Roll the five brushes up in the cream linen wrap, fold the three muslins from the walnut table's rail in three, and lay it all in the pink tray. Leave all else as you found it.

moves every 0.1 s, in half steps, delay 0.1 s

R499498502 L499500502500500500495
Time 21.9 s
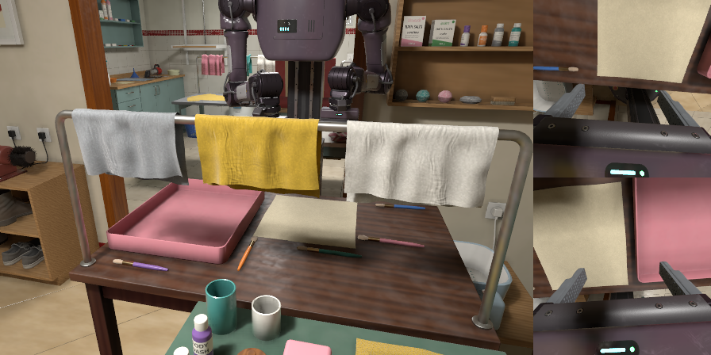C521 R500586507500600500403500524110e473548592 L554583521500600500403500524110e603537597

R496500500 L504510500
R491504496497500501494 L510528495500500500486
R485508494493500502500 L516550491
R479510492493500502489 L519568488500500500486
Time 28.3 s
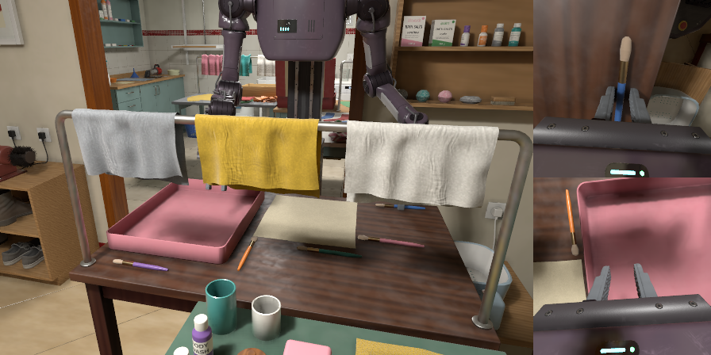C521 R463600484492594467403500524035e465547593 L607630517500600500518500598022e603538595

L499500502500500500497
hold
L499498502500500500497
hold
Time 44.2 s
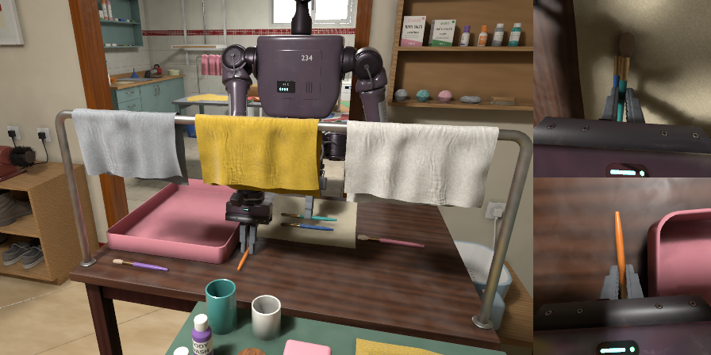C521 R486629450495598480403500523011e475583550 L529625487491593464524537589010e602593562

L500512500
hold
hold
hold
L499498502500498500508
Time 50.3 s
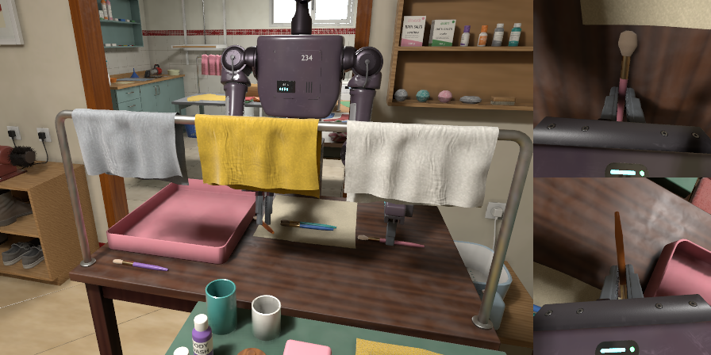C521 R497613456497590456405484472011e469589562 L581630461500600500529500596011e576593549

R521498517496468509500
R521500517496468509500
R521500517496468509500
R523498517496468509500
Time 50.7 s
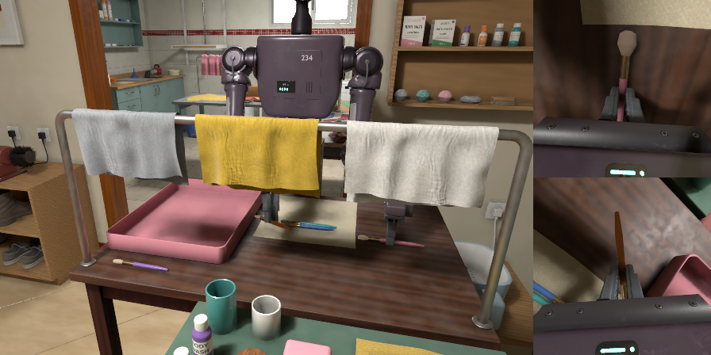C521 R502613459502589454417476450011e470590565 L581630461500600500529500596010e576593549

R523500524498468510500
R533504536498468510500
R543510550500468511500
R549516563500468511500
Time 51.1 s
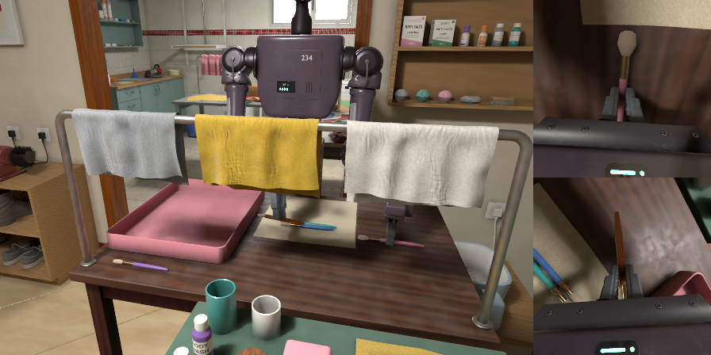C521 R508613465507588454434469432011e471591569 L581630461500600500529500596010e576593549

R553516569500468511500
R554516572501468513500
R553516569501470513500
R546514560501474509500
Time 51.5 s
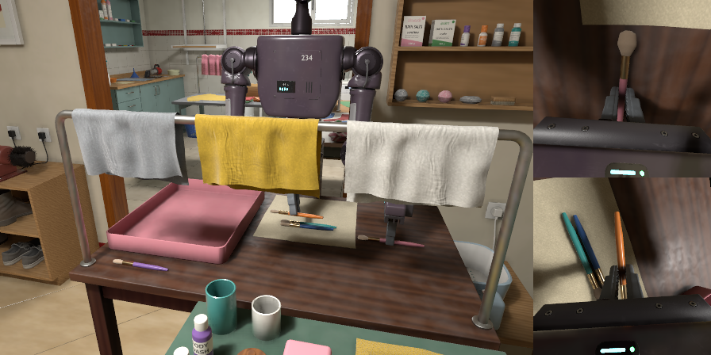C521 R520617479510589456456464418011e468593575 L581630461500600500529500596010e576593549

R537512548502478507500
R527508536500482506500
R518506526500488504500
R508502514
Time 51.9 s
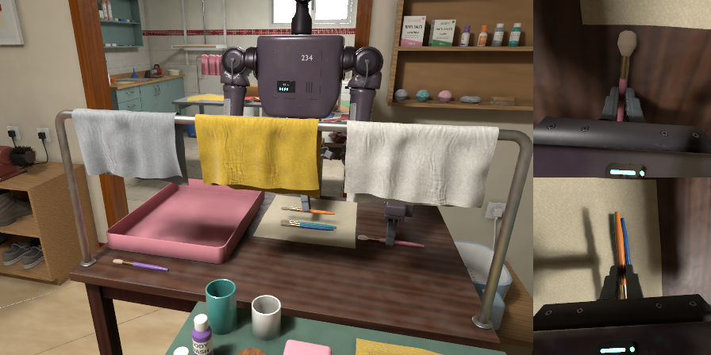C521 R529620490511590458474462411011e466593577 L581630461500600500529500596010e576593549

hold
R499498502
hold
R499500502
R498512499
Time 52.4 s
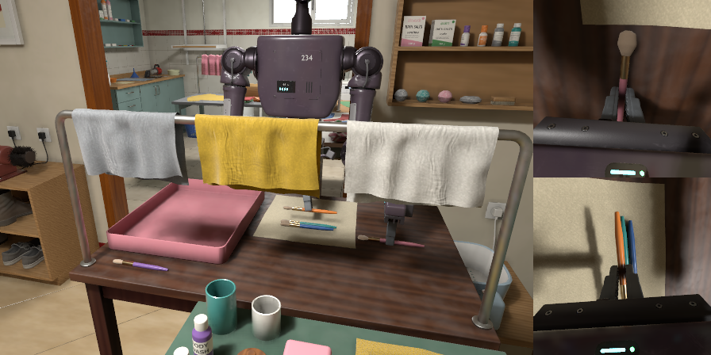C521 R530620492511591459476462411011e466593577 L581630461500600500529500596010e576593549

R499526497
R499532497
R497528497
R498516499
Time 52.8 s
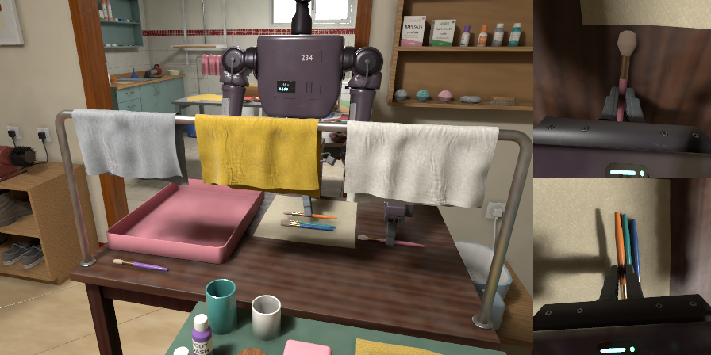C521 R530625491511591459476462411011e463593576 L581630461500600500529500596010e576593549

hold
hold
hold
R497500501500500500508
hold
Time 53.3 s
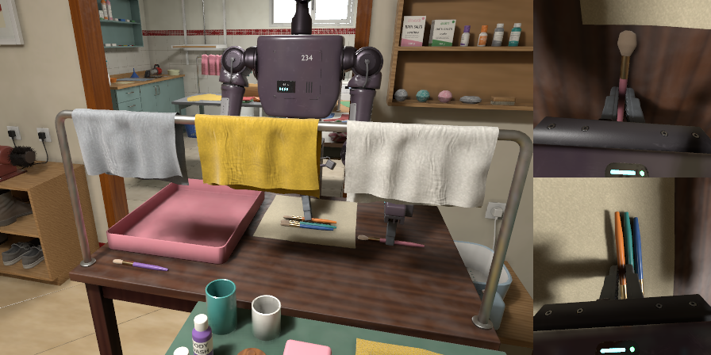C521 R530627490511591459476462411011e462592575 L581630461500600500529500596010e576593549

R499498502
hold
hold
hold
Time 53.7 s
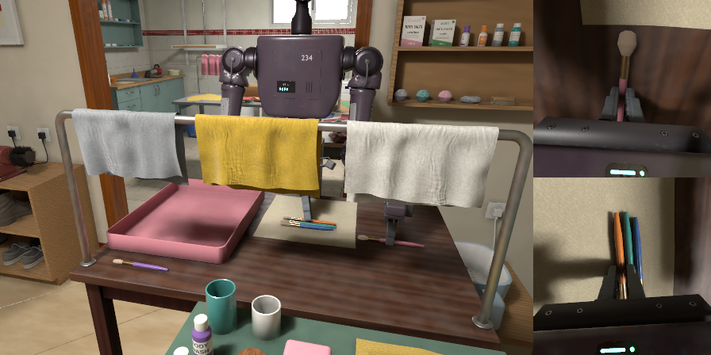C521 R530627490511591459476463411019e462592575 L581630461500600500529500596010e576593549

hold
hold
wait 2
R497482507
R496462511
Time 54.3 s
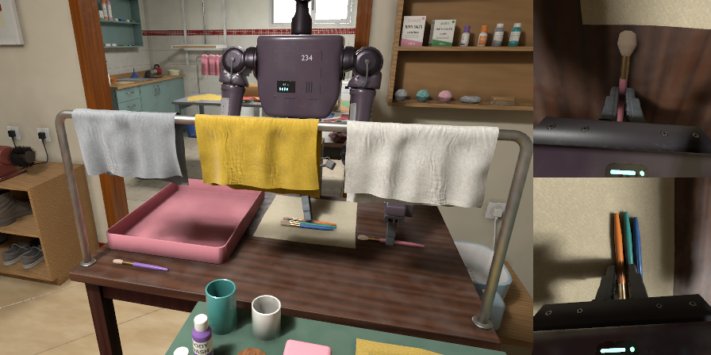C521 R530627490511591459476463410019e462592575 L581630461500600500529500596010e576593549

R489448511497500501500
R476444506499500504503
R452452492498502506500
R429466479496504509504
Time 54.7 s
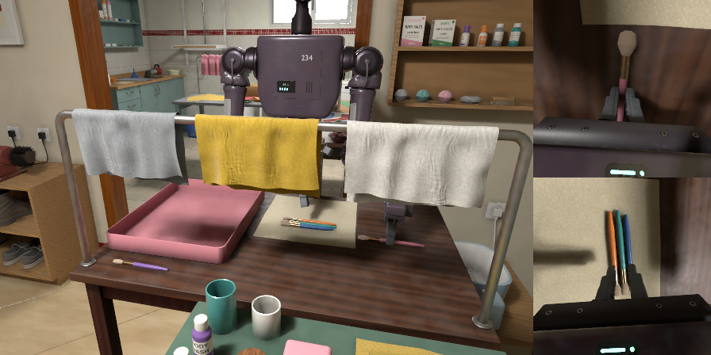C521 R526616492509590458476461411019e467594579 L581630461500600500529500596010e576593549

R415476470496504511500
R410480466496504511500
R410480466495504513500
R410480466495504513503 L499498502
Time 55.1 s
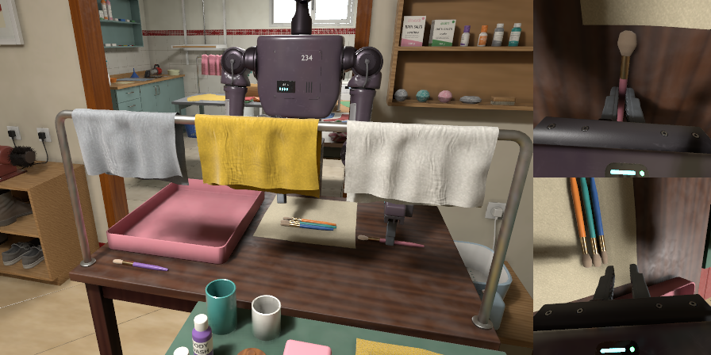C521 R507611484501590455477457413023e467594581 L581630461500600500529500596010e576593549

R410480466495504513500
R410480466496506511500
R413482465495504509500
R415486464495504509500
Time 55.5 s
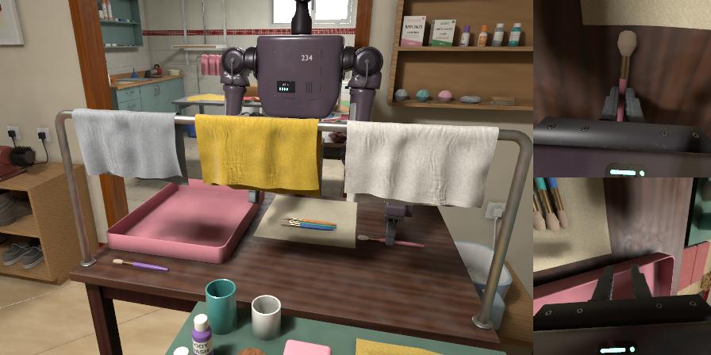C521 R487607476491588453478452415026e465593578 L581630461500600500529500596010e576593549

R415494459
R416498456
R421500455497500501500
R421502453
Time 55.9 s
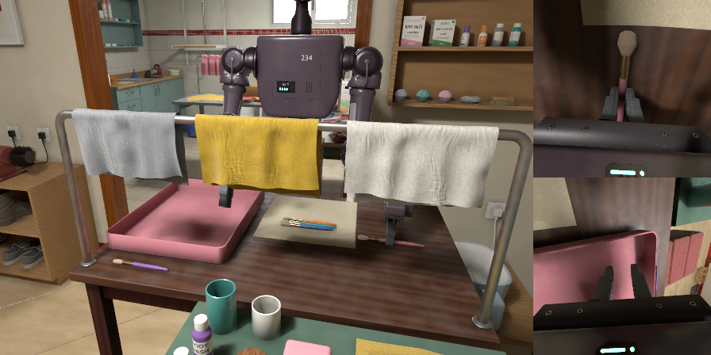C521 R468606467488587451479450416026e463592574 L581630461500600500529500596010e576593549

R417502454497502501500
R419502454
R419500454
R419500454497500501500
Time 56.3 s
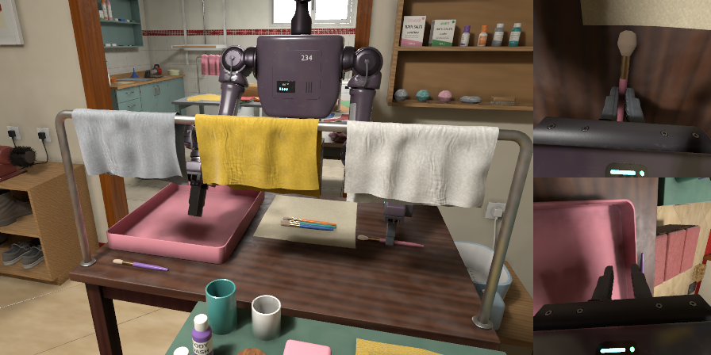C521 R450607455487586450478449417026e459589566 L581630461500600500529500596010e576593549

R419502454496500500500
R421504455
R426512457503500499500
R435522458507500498500
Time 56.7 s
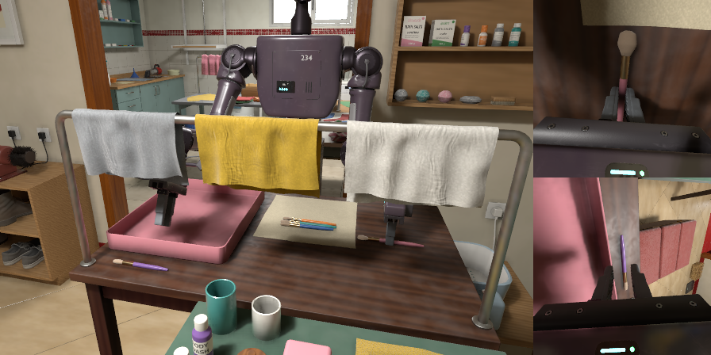C521 R432608445488585450478448417026e451583558 L581630461500600500529500596010e576593549

R451532465511502498500
R467538475514502497500
R483532483511500498500
R489522489509500499500
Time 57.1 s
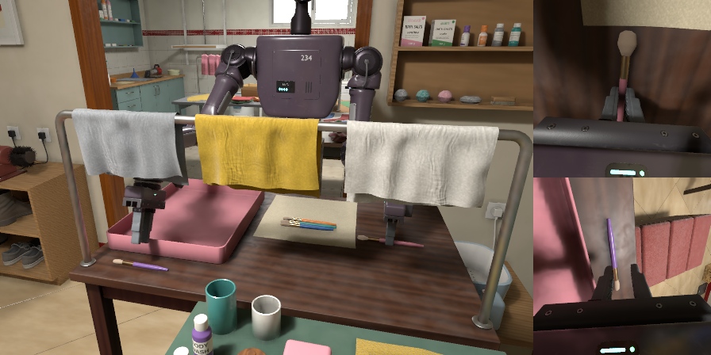C521 R422616437490590458476457413026e445573547 L581630461500600500529500596010e576593549

R495510496
hold
R502498505500500500500
hold
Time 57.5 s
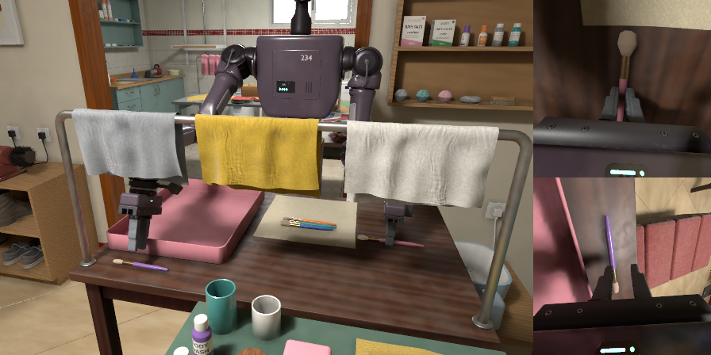C521 R421618436490591460476459412026e444570544 L581630461500600500529500596010e576593549

R501500503
R502506501504500500500
R502512501510500497500
R502520501512500496500
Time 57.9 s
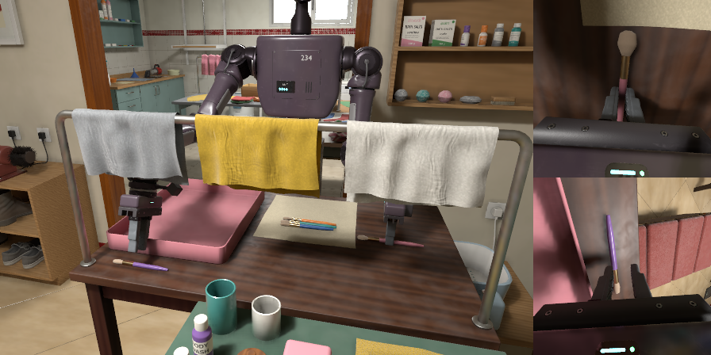C521 R421619436490592463476462411026e445569543 L581630461500600500529500596010e576593549

R501526503514500497497
R501528503516500497500
R501526503514500497500
R500522504510500497500
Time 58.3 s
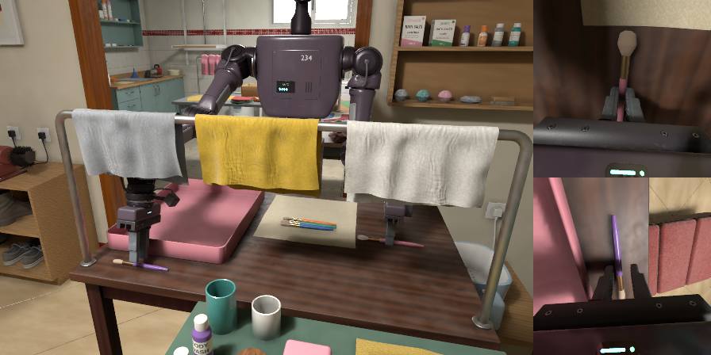C521 R421626435493596474475473407023e445562536 L581630461500600500529500596010e576593549

R502516505507500498500
R502506505
hold
hold
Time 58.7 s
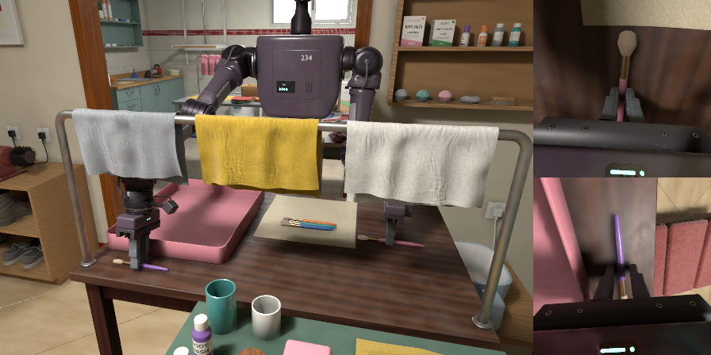C521 R421629435494597478475477406022e446556532 L581630461500600500529500596010e576593549

hold
hold
R503498508
hold
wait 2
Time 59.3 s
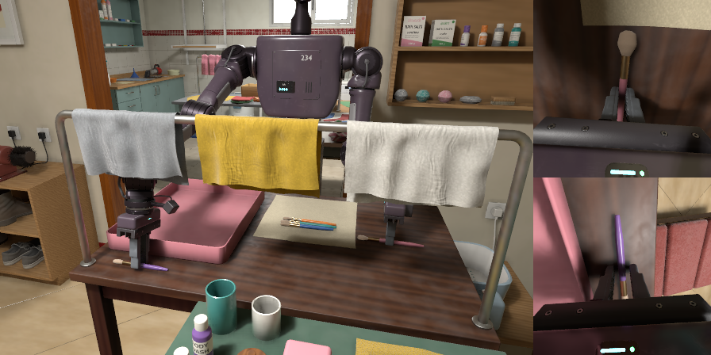C521 R421629436494597478475477406022e446557533 L581630461500600500529500596010e576593549

R502498505500500500497 L499484504497500501500
L495468507493500502500
L490456509490500503500
L485448511488500504500
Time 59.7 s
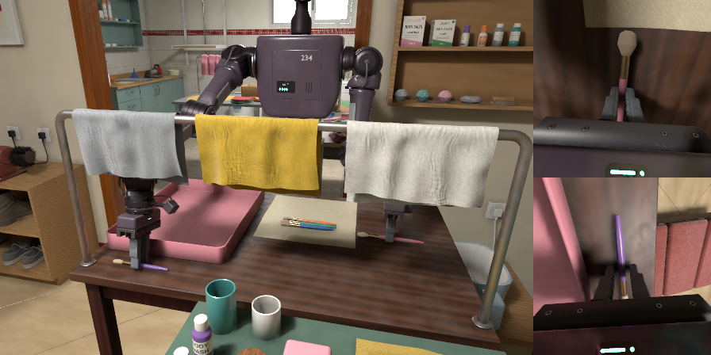C521 R421629436494597478475477406022e446557532 L580626462500600497529503596010e575593550

R500498504500500500497 L473454515490500503500
L460468521493498502500
R502498505500500500497 L447482527
L437494530497498501500
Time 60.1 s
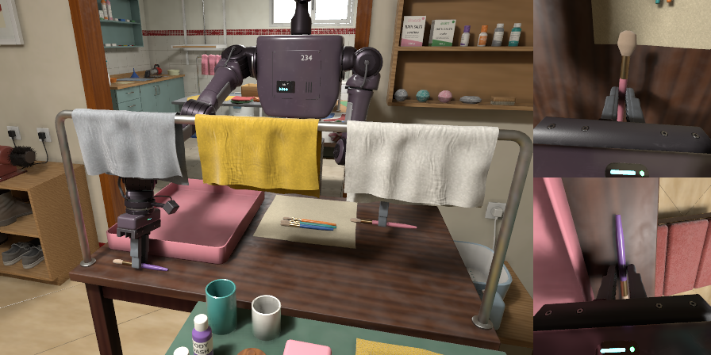C521 R421629436494597478475477406016e446557532 L574617465498599490529510595010e571594554

R500498504500500500497 L433498530
L434500533499498502500
R502498505500500500497 L435500531
L433500530499498502500
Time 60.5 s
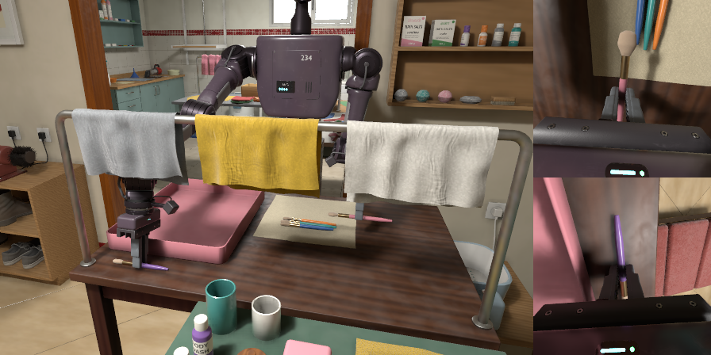C521 R421629436494597478475478406012e446556532 L559616471497599488527512596010e571594561

L435500531
L435498531497498501500
L433498530
L436502529499498502500
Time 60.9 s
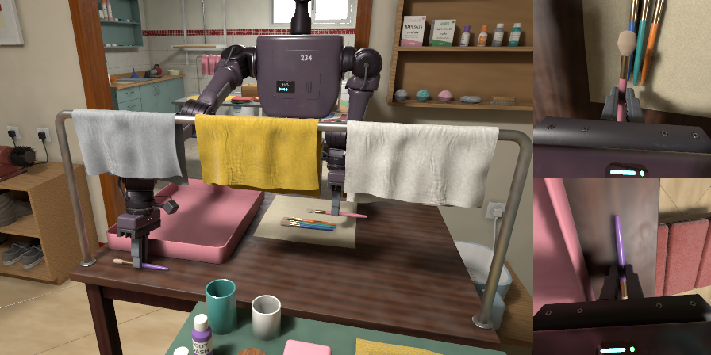C521 R421629436494597478475478406011e446557532 L544616478497599487526513596010e574595564

L441510527
L451520522
L467530513500498500500
L480536507
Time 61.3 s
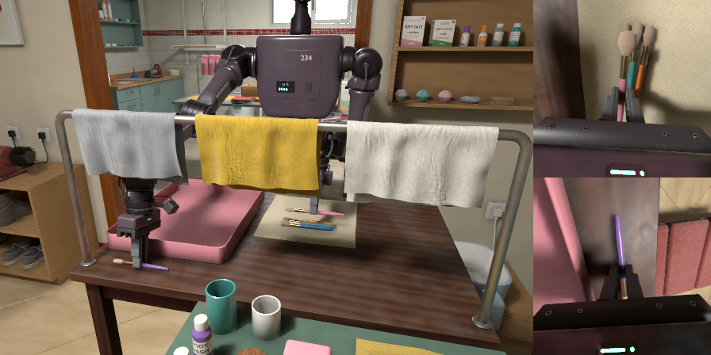C521 R421629436494597478475478406011e446557532 L531619484497599487525514596010e576595564

L490530505
L495522502
L499512502
hold
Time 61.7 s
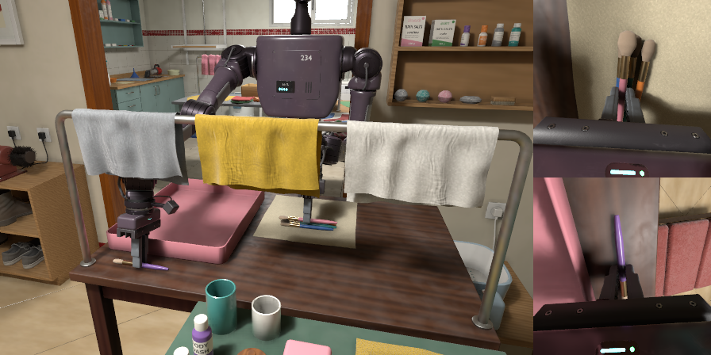C521 R421629436494597478475478406011e446557532 L528626484497599487524514596010e579595563

hold
hold
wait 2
L504498501
hold
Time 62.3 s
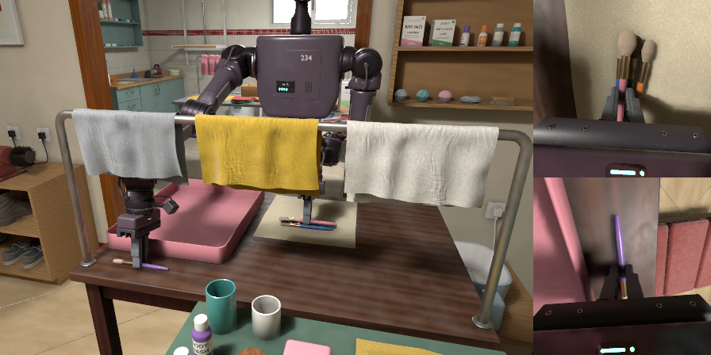C521 R421629436494597478475478406011e446557532 L528626484497599487524514596010e579595563

hold
hold
L502500501500500500508
hold
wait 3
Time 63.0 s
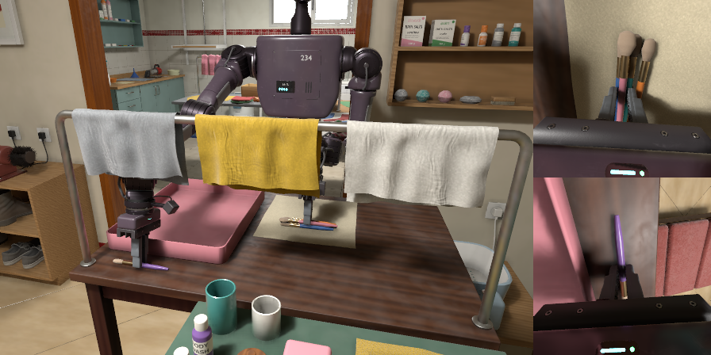C521 R421629436494597478475478406011e446557532 L528626484497599487524514596018e579595563

hold
hold
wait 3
R501484503493500502500 L501492503
R503466503486500503500 L503486503
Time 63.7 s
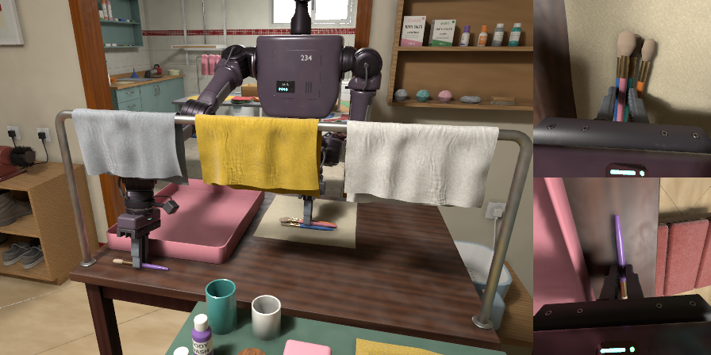C521 R421629436494597478475477406011e446557532 L528626484497599487524514596018e579595563

R504450506479500505500 L503480503
R507436509474500505500 L505476504
R516428519474500507500 L506472502
R530426528472500506500 L506472502499500502503
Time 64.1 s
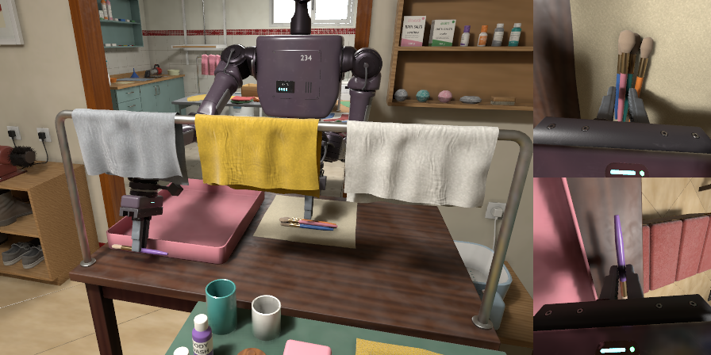C521 R422617437490592462476461411011e444569542 L529621485497599487524514596018e578595563

R544440536479500505500 L509476499
R557458541486500503500 L511478498
R569478543 L515484493
R577492544500500500500 L519488490
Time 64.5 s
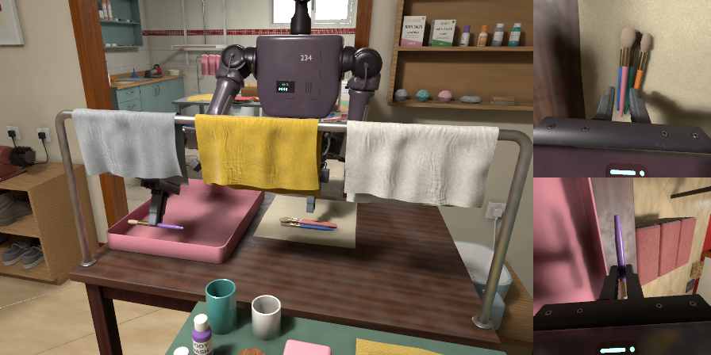C521 R432606446487585449478447418011e448580555 L530616484496599486524514596021e576595564

R579498545503500499500 L522492487498500499500
R581498546505500498500 L523496485498500499503
R580498548 L523498483
R579498547503498499500 L523500483
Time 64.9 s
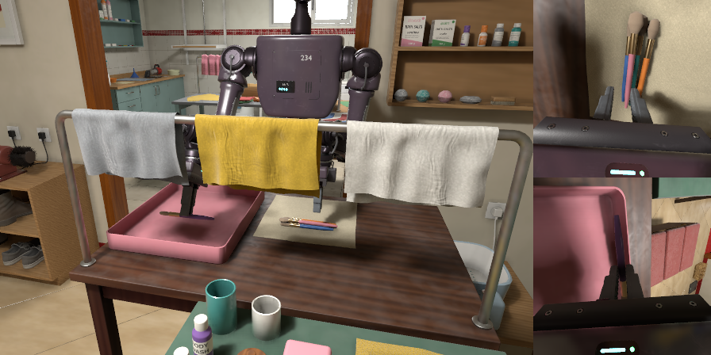C521 R450605456488586451477449417011e457587562 L535615481497599486524514596024e575595563

R577498546503500499500 L525500484
R579496547504500500500 L523498483497500501500
R579496547 L524498481
R579498547503500499500 L524498481498500499504
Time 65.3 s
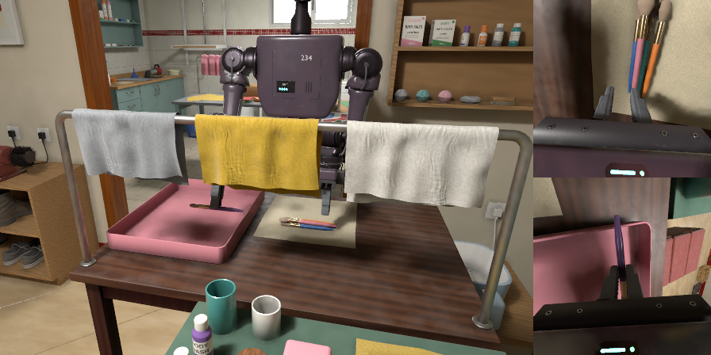C521 R467605466488587453477451416011e464591569 L540615477496599485524515596024e574595562

R577502544503500499500 L523500483
R576504542504500500500 L525500484500500500505
R578510536504500500500 L523498485
R577514529 L521498484498500499500
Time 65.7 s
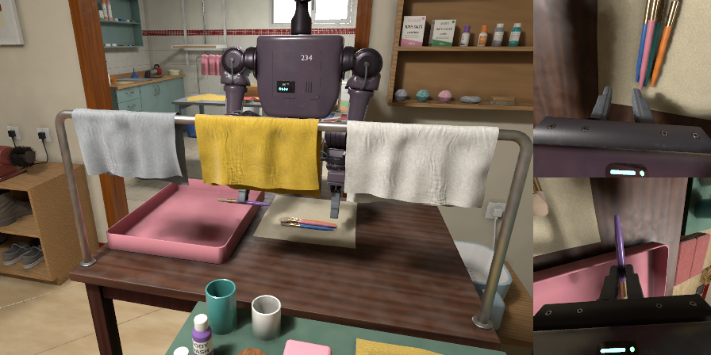C521 R484606475488588455477453415011e467593575 L546615472496599485524515596029e573594560

R547510518503498499500 L514498490
R515502506e500502500
Re491500501
R524504511 L505498498
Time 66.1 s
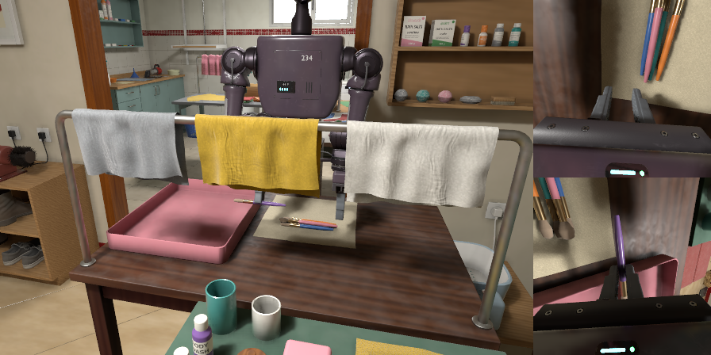C521 R493608478489589456477455414011e465593575 L548615470496599484524516596029e573594559

R559512520501500498500 L517500489
R555512519e492496488 L517500489
R524504509502500501500e488498493
Re491498496
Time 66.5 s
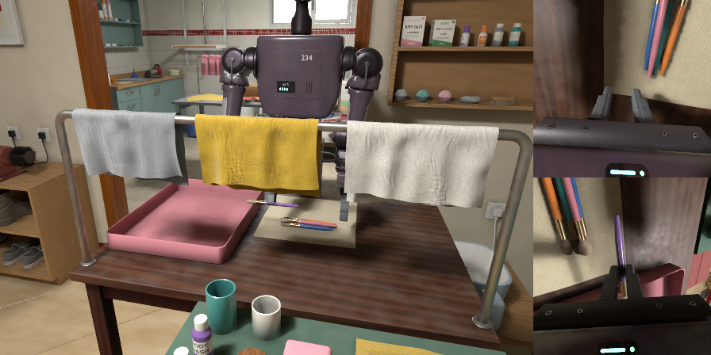C521 R502610481489589457477455414011e463592574 L551615468496599484524516596029e573594558

R514502508 L503498499497500501503
R549510518501500498500 L514498490
R558512522503500499500e499496480 L519498490
R536506513e493496485 L511498493
